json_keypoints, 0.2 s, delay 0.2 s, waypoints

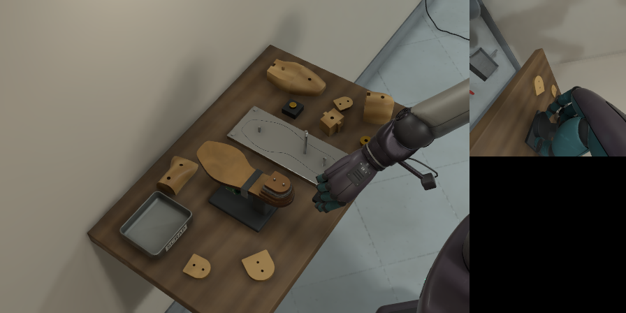R 402 43 106, 55 -1 -83, 4 100 2, 18, tips 16 26 124, 18 72 126, 6 45 63, -10 43 56, -22 42 51. Camera 115 662 1158, 38 -45 -80, -81 -59 -5
{"arm": {"points": [335.9, 43.8, 206.3, 401.5, 24.0, 106.0, 403.2, 61.8, 106.8], "thumb": [16.3, 25.7, 124.1], "index": [18.3, 71.9, 125.6], "middle": [6.2, 45.1, 63.0], "ring": [-10.4, 43.2, 56.1], "little": [-22.1, 42.0, 51.1]}}

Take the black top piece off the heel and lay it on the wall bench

{"arm": {"points": [346.0, 42.1, 134.0, 411.6, 29.8, 33.7, 412.4, 52.5, 34.0], "thumb": [20.9, 56.5, 112.5], "index": [19.9, 40.7, 114.1], "middle": [6.2, 45.2, 63.0], "ring": [-10.5, 43.5, 55.9], "little": [-21.5, 41.3, 50.9]}}
